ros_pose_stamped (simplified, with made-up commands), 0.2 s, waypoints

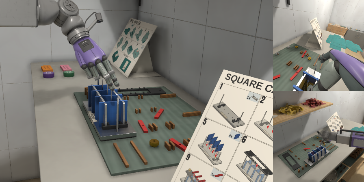R 688 54 977, 44 3 -90, -4 -100 -5, 83, tips 15 -1 122, 24 97 121, 6 97 123, -8 31 78, -18 32 70. Base. Camera 373 -748 1229, 43 84 -32, 90 -44 4
pose: {position: {x: 0.6880, y: 0.0544, z: 0.9769}, orientation: {x: -0.974, y: 0.028, z: -0.225, w: 0.021}}
gripper: {position: 0.0833}
thumb: {thumb_x: 0.0149, thumb_y: -0.0012, thumb_z: 0.1224}
index: {index_x: 0.0237, index_y: 0.0968, index_z: 0.1212}
middle: {middle_x: 0.0061, middle_y: 0.0975, middle_z: 0.1232}
ring: {ring_x: -0.0083, ring_y: 0.0313, ring_z: 0.0778}
little: {little_x: -0.0181, little_y: 0.0319, little_z: 0.0700}
base: {forward: 0.0000, left: 0.0000, turn_left: 0.000}

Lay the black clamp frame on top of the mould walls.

pose: {position: {x: 0.6872, y: 0.0524, z: 0.9775}, orientation: {x: -0.974, y: 0.028, z: -0.225, w: 0.021}}
gripper: {position: 0.0868}
thumb: {thumb_x: 0.0146, thumb_y: -0.0039, thumb_z: 0.1220}
index: {index_x: 0.0237, index_y: 0.0975, index_z: 0.1213}
middle: {middle_x: 0.0060, middle_y: 0.0987, middle_z: 0.1232}
ring: {ring_x: -0.0084, ring_y: 0.0315, ring_z: 0.0779}
little: {little_x: -0.0179, little_y: 0.0320, little_z: 0.0709}
base: {forward: 0.0018, left: 0.0053, turn_left: 0.000}
